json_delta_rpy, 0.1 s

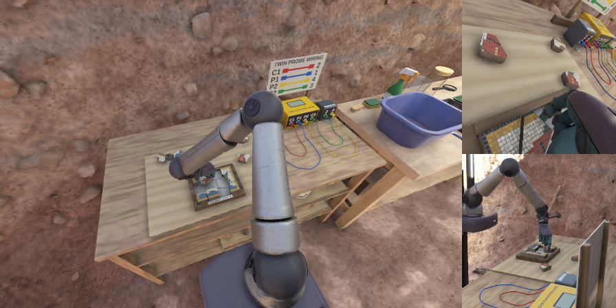R 519 72 57, 0 0 -100, 55 -83 0, 39, tips 15 11 125, 14 84 125, 7 45 63, -10 42 56, -22 42 51. Base. Camera 17 127 783, 62 -23 -75, -34 -94 0

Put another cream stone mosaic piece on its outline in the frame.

{"arm": {"position": {"x": 0.3, "y": -0.1, "z": -0.5}, "grip": 0.25}}
